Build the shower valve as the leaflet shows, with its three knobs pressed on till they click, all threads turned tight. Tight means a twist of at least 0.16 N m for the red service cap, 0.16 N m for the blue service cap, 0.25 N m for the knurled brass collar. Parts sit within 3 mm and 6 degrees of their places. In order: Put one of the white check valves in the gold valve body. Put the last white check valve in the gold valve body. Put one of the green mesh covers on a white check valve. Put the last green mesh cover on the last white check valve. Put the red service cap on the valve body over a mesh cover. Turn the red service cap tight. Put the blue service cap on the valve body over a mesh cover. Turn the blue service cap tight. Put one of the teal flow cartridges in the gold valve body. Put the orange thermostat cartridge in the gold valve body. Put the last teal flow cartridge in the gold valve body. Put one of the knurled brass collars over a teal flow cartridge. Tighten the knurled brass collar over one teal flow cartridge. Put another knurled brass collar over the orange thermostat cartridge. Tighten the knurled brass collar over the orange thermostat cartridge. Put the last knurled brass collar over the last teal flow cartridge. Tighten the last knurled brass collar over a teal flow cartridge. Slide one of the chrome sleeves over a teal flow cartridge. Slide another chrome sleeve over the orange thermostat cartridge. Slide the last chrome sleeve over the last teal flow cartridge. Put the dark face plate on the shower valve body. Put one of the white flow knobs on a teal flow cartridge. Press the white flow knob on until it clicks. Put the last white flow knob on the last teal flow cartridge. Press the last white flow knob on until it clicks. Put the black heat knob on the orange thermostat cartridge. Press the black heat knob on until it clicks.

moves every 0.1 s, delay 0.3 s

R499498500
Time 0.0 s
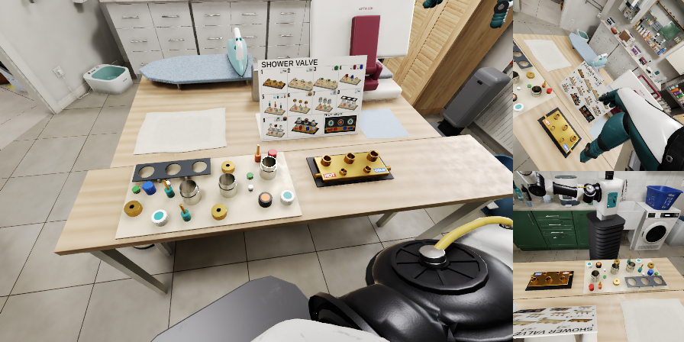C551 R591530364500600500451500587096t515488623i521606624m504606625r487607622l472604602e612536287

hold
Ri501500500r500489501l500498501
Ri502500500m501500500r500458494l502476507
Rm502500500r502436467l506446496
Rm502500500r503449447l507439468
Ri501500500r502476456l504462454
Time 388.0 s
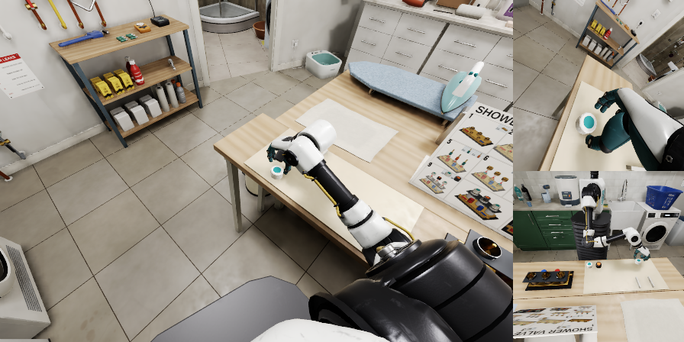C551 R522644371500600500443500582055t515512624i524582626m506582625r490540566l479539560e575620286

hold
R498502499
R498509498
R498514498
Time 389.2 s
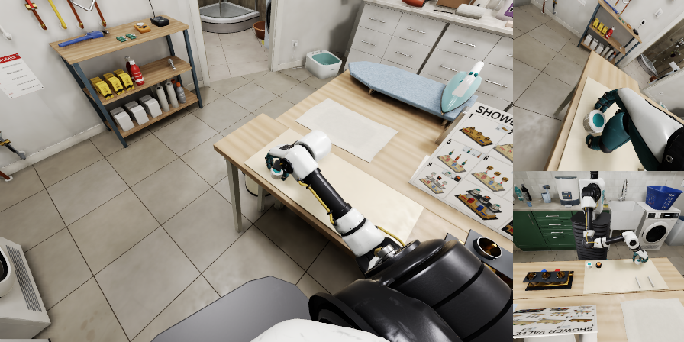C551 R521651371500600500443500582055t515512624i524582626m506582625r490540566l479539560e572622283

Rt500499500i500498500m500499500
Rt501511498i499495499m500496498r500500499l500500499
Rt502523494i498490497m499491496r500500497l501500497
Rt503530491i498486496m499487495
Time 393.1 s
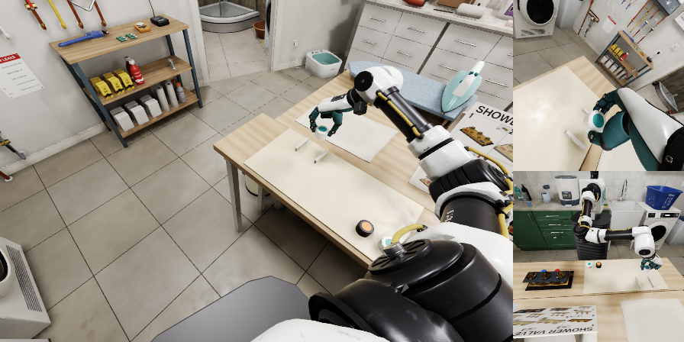C551 R558622391500600500416500554036t514521624i524572625m506572625r490543556l478542551e598582303

B500500483
B500500470
B500500460
B500500449
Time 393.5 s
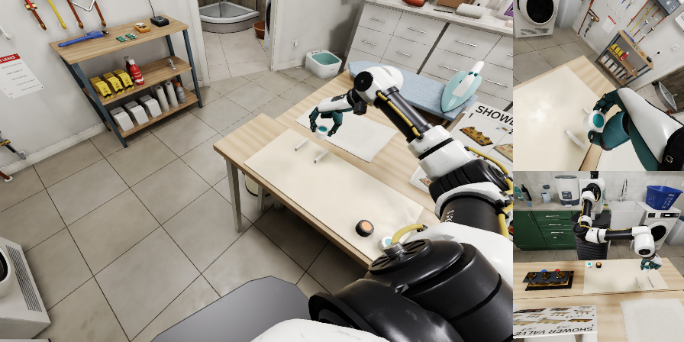C551 R558622391500600500416500554036t514521624i524572625m506572625r490543556l478542551e599582302

B500500441
B500500433
B500500427
Rt503528492i498484496m500486496 B500500420
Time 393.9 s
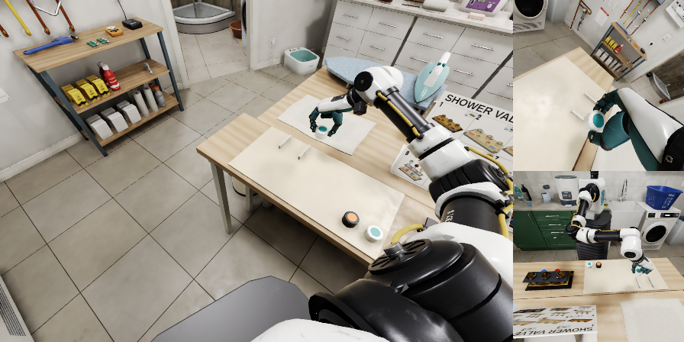C551 R558622391500600500416500554036t514521624i524572625m506572625r490543556l478542551e600582301

B500500418
B500500415
B500500416
B500500418
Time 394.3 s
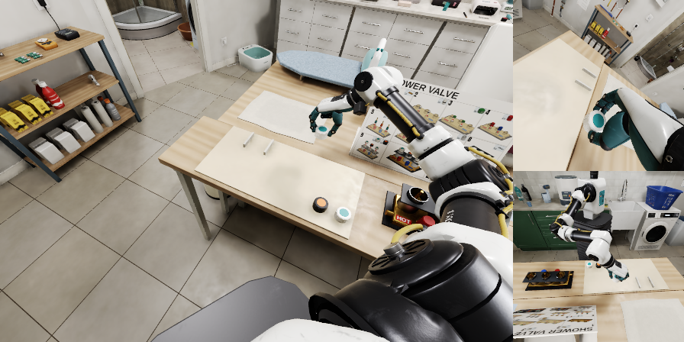C551 R558622391500600500416500554036t514521624i524572625m506572625r490543556l478542551e600582300

B500500420
B500500425
B500500432
B500500439
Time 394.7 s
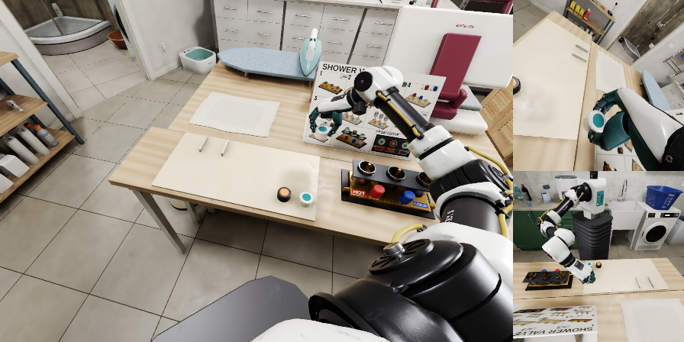C551 R558622391500600500416500554036t514521624i524572625m506572625r490543556l478542551e600582300

B500500448
B500500457
B500500469
Rt504529492 B500500480
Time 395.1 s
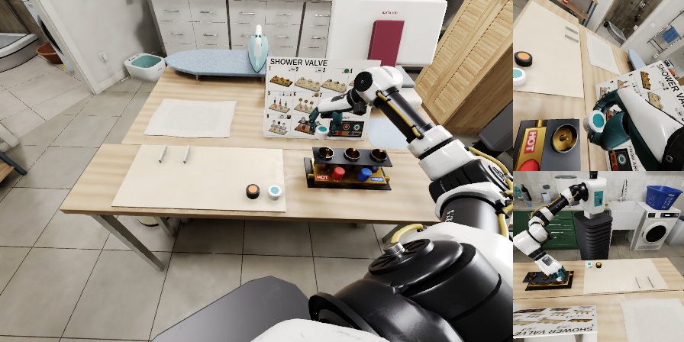C551 R558622391500600500416500554036t514521624i524572625m506572625r490543556l478542551e599582301

hold
hold
hold
hold
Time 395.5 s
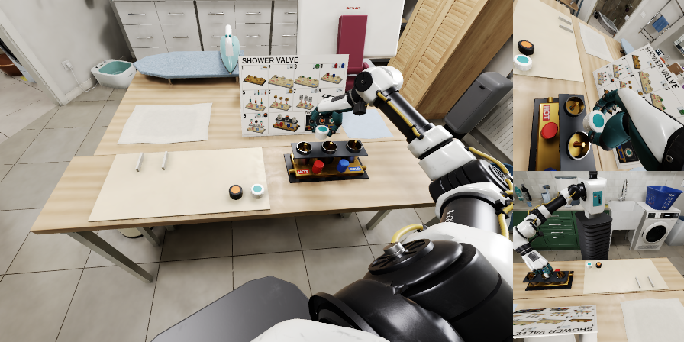C551 R558622391500600500416500554036t514521624i524572625m506572625r490543556l478542551e598582303

hold
R505498498500498500500
R512498498500495500500
R524498498500491500500
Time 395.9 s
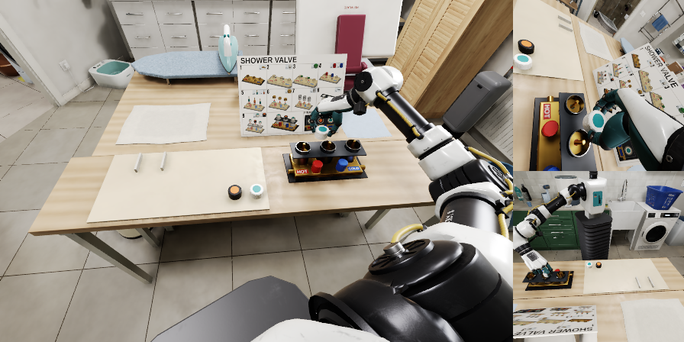C551 R558622391500600500416500554036t515521624i524572625m506572625r490543556l478542551e598582303

R533499497500487500500
R542500497500484500500
R544500497500483500500
R543500497500483500500
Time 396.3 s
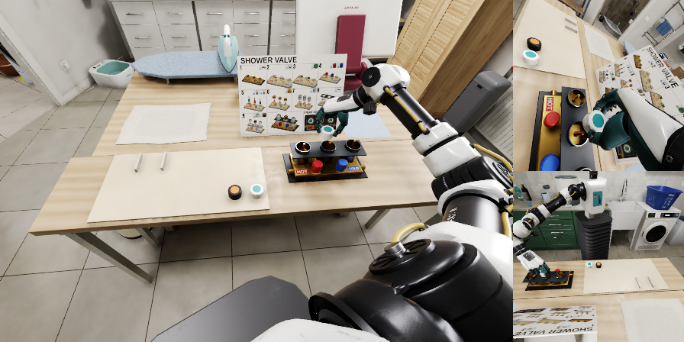C551 R566622391500600500410500544036t515521624i524572625m506572625r490543556l478542551e598579304

R538500496500484499500
R529499496500487499500
R518499496500491499500
R508498497
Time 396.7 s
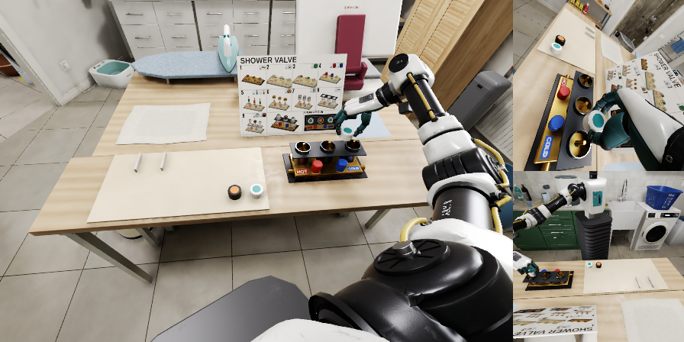C551 R583622391499600500403499524036t515521624i524572625m506572625r490543556l478542551e592579310

R502498497
hold
hold
hold
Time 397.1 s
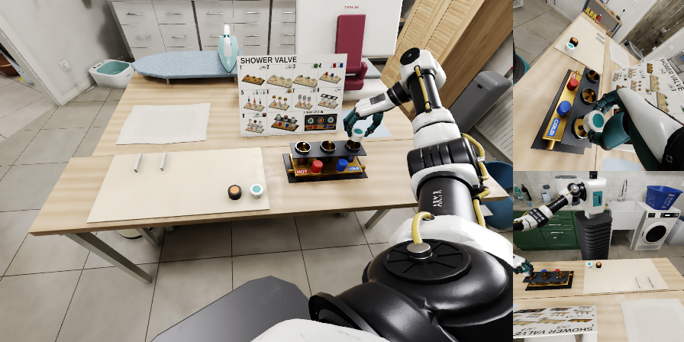C551 R588623390500600500401500516036t515521624i524572625m506572625r490543556l478542551e588578314

hold
R500497496
R500497495
hold
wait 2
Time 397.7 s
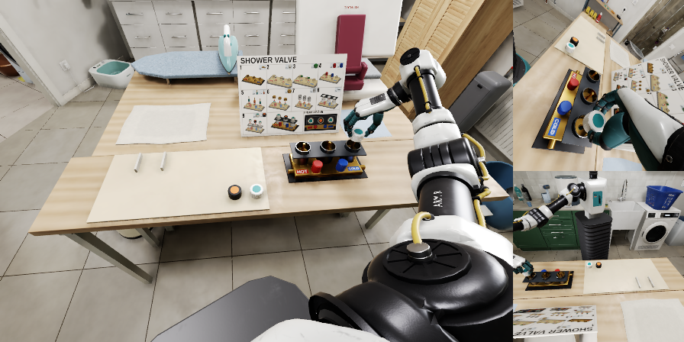C551 R588623390500600500401500516036t515521624i524572625m506572625r490543556l478542551e589578313

R499502497
R499507497
R499510497
R499509497
R499508497
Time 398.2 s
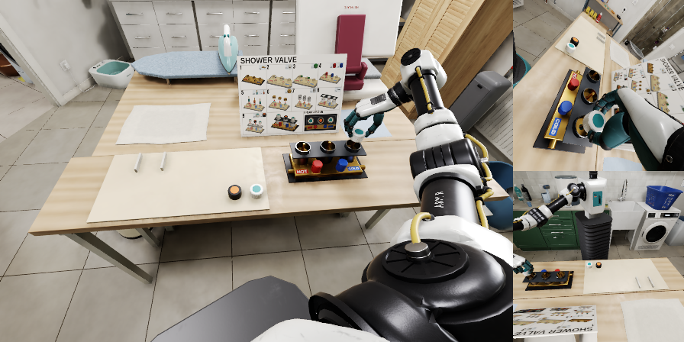C551 R588623390500600500401500516036t515521624i524572625m506572625r490543556l478542551e589578313

R499507497
hold
hold
hold
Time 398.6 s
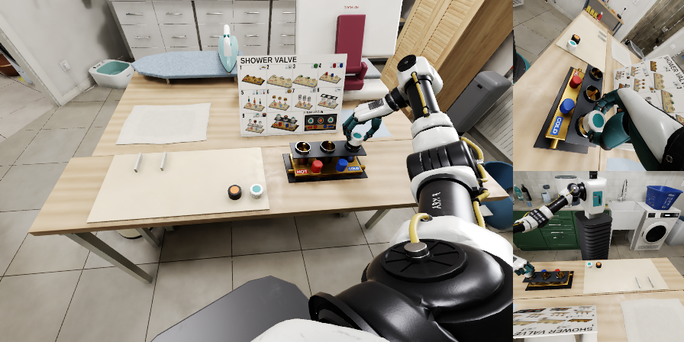C551 R588628390500600500401500516036t515521624i524572625m506572625r490543556l478542551e588580313

Rt502522494i498487497m501490497
Rt500508499i499496499m500496499
Rt500499500i500501500m500501500
Rt500497500i500503500m499503500
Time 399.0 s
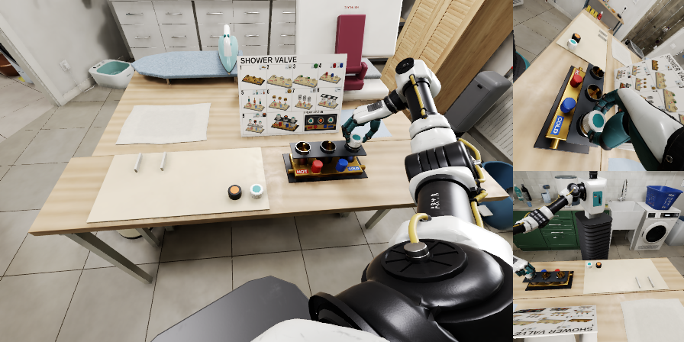C551 R588629390500600500401500516036t515521624i524572625m506572625r490543556l478542551e588580313

Rt500495500i500505500m500505500
Rt500493500i499508500m500508500r500498503l501498503
R499498498t500495500i499505500m501505500r500497504l500499503
Rt500498500r500498507l500499504
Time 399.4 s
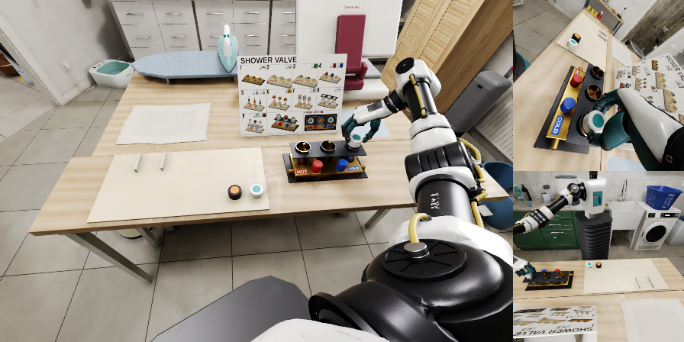C551 R588629390500600500401500516043t515518625i524575626m506575625r490543556l478542551e588580313

Rt501501500m500499500r500500504l500499502
Ri500499500m500499500r500500503l501498504
R499497497r500500502
R499491497r500500502l501499504
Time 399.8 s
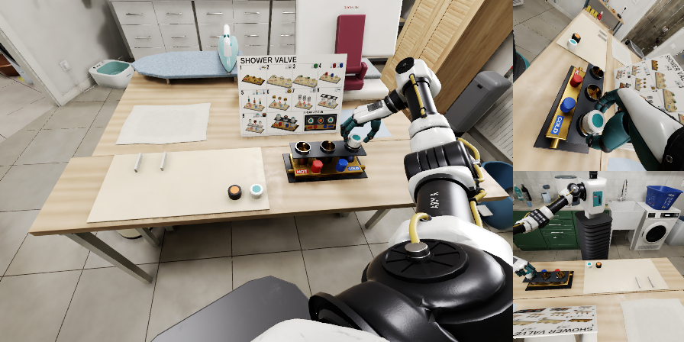C551 R588629390500600500401500516052t515513625i523580626m506580626r490541562l478540555e588580314

R500485497t500506500i500494500m500494500r500500503
R500483497t500512500i500488500m500488500
R500485497t500512500i500488500m500488500
R499489497t500511500i500488500m500488500
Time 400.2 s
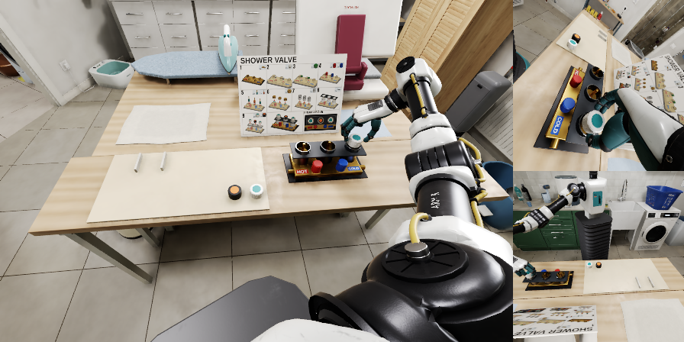C551 R588626390500600500401500516048t515515625i523578626m506578626r490541565l479539559e588579313

R499492497t500504500i500494500m500494500
Rt500504500i500496500m500496500
R499497498t500502499i500497499m500498499
Rt501512497i499493498m500494498r500500498l500501498
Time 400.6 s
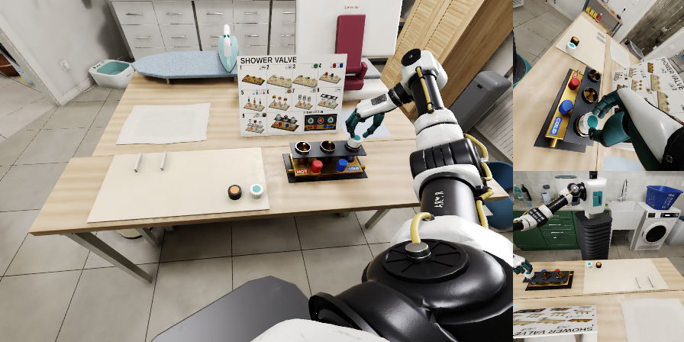C551 R588622390500600500401500516021t515528625i524564626m506564626r490541566l479539560e589578313

Rt500505499i500497499m500497499r500500499l500501500
R498499497t501512497i499495499m500494498r500500498l500501498
Rt499496501i501504501m500503501r500500501l500500501
R499499497
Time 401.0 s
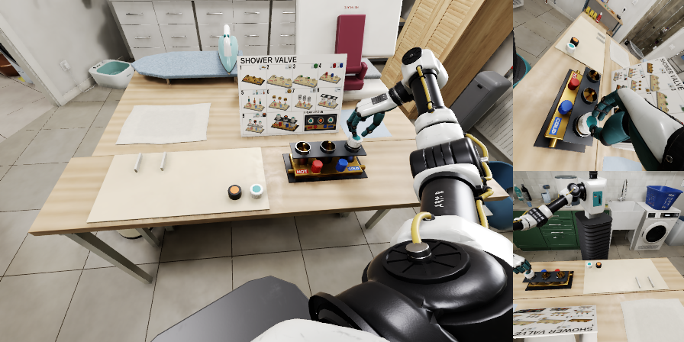C551 R589622390500600500401500516008t516536623i523558624m506559624r490541565l479539559e589578314

R499499497t499493502
R499501497
R499502497
R499504498
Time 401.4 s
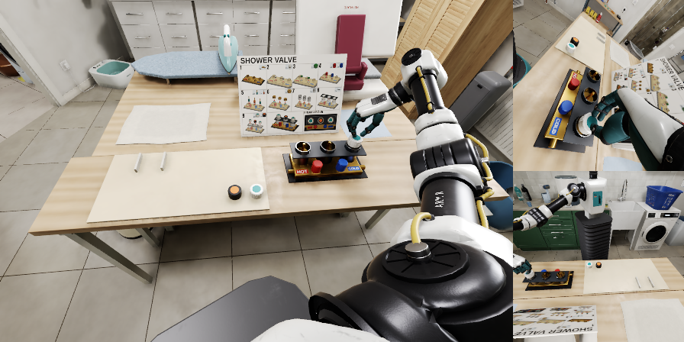C551 R588623390500600500401500516014t515533624i524562625m506561625r490541566l479539560e589578313

R499506498
R499510497
R499515497
R499520497
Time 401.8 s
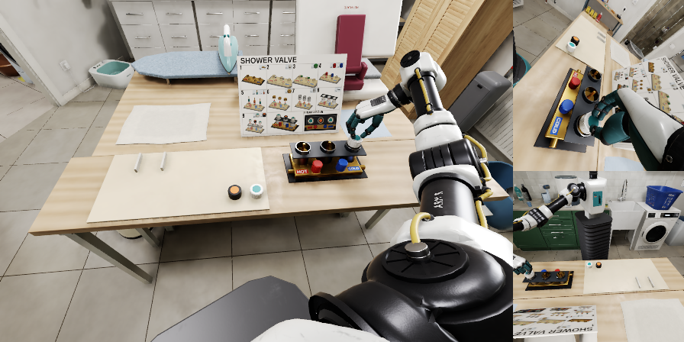C551 R588624390500600500401500516015t515532624i524562625m506562625r490541566l479539560e589578314

R499524498
R500524498i500501501
Rt501503500
Rt501507499i500501501m500499500
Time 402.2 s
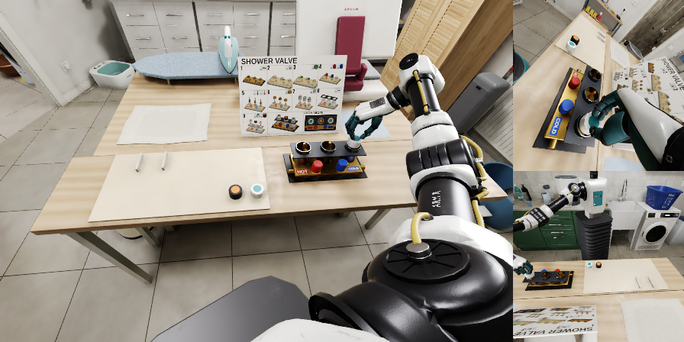C551 R589625391500600502401499516016t514530624i524561624m506561624r490541566l479539560e589579316

Rt502509498i500499500m500498500r500500498l500500498
Rr500500497
R500519498t502508498i500499500m500499500r500500498
R499509498t501504499i500501501m500501500r500500501
R499501498t501500500i500503501m500504501r500500502l501500501
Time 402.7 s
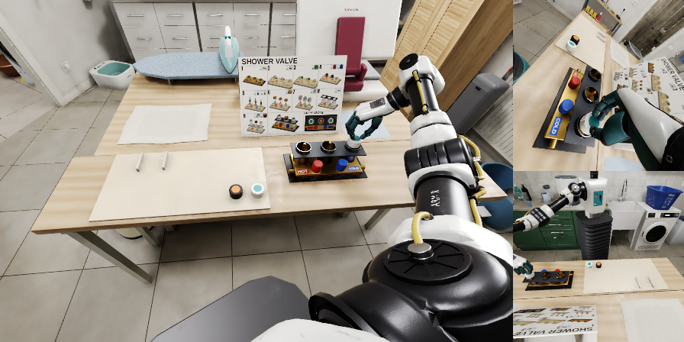C551 R590625392500600502401499516016t514530624i523562624m506561624r490541565l478539559e588579317

R499494497t501498500i500504501m500505501r500500502l500500502
R496489496t501486500i500515501m500516501
R488486495500501499500t500481500i500523500m500522500l500500501
R478487492500503499500i500516500m500516500
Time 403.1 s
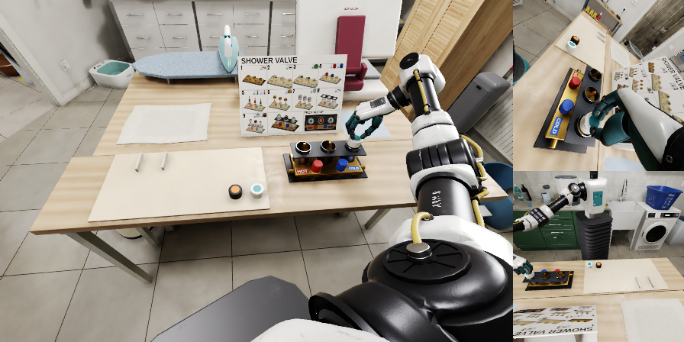C551 R589625390499600500401499516017t514531624i523563624m506562624r490540565l479539558e589578314

R465491489500505500500t500492500i500506500m500507500
R454495486501506500500
R446497484501507501500m500499500
R441498483500507501500
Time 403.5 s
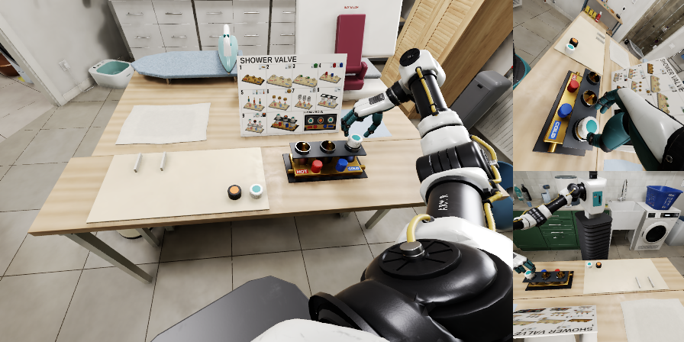C551 R583621388501600500402501518055t515513624i523583625m506583625r490541566l479539560e596577307

R438498482500507501500
R438498483500508501500
R439498483500508501500
R440499481500508501500
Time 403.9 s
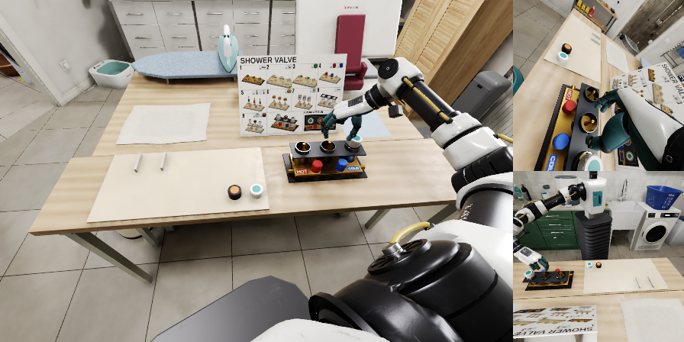C551 R563621383501600500404501527056t515512624i523582625m506582625r490541566l479539560e603571301

R442499478500509501500
R444499474500510500500
R445499469500510500500
R448499467501511500500
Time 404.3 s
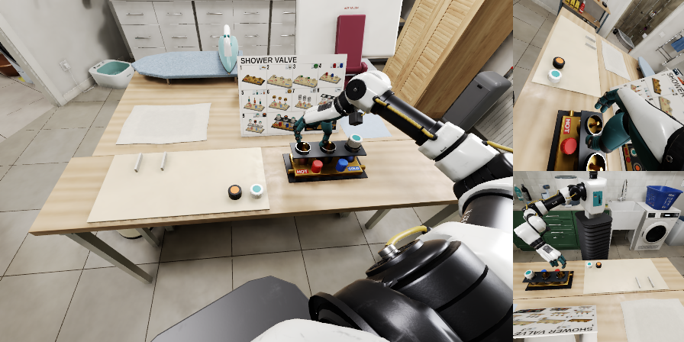C551 R540621376500600500407500536055t515512624i523582625m506582625r490541566l479539560e602579300

R453501466501511500500
R457505466500511500500
R463515470500509500500
R467526474500508500500
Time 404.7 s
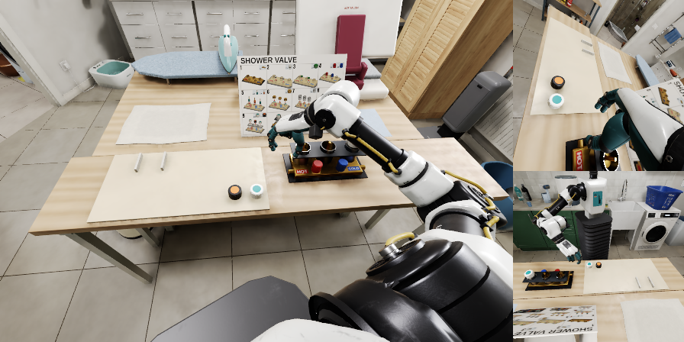C551 R520621364500600500413500549055t515512624i523582625m506582625r490541566l479539560e590601297

R475538480500506500500
R485545487
R494543493
R499533498
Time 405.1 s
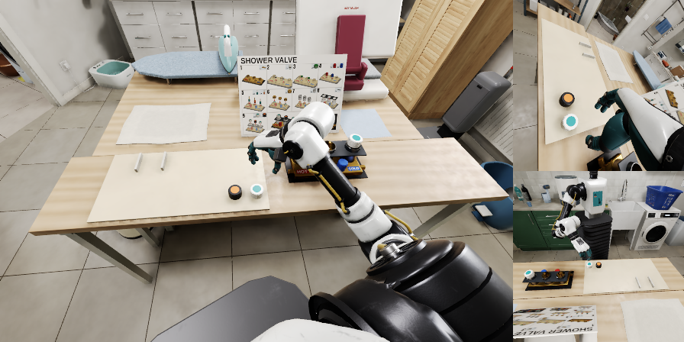C551 R506628353500600500420500560055t515512624i523582625m506582625r490541566l479539560e564625285

R500517500
R499506500
R498500499
hold
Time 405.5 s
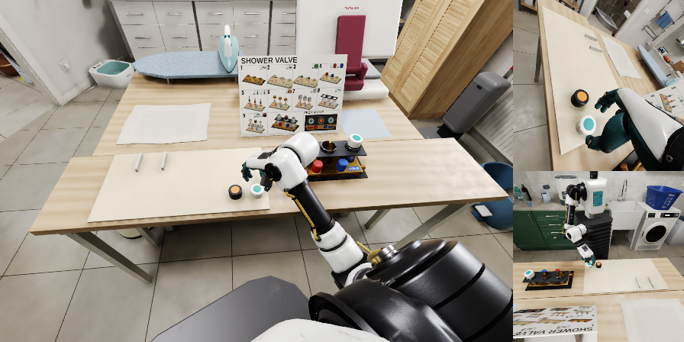C551 R504643351500600500421500561055t515512624i523582625m506582625r490541566l479539560e559630276

hold
hold
hold
R500499500
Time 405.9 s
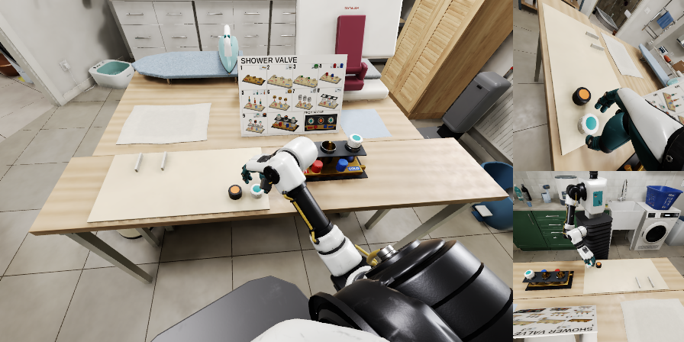C551 R504644351500600500420500561055t515512624i523582625m506582625r490541566l479539560e559630275

R499499501
hold
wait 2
R500505498
R500512496
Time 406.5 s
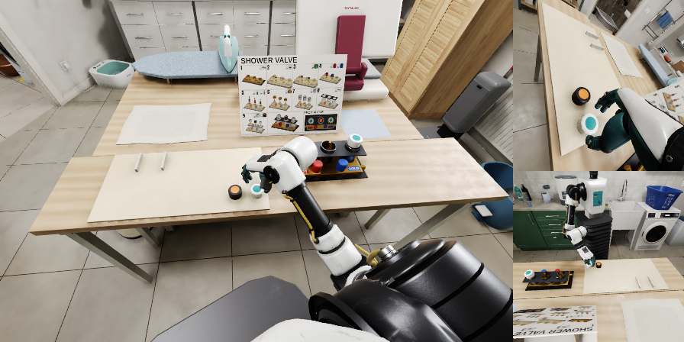C551 R504644351500600500420500561055t515512624i523582625m506582625r490541566l479539560e559630276

R500516496
R500514497
R500508499
hold
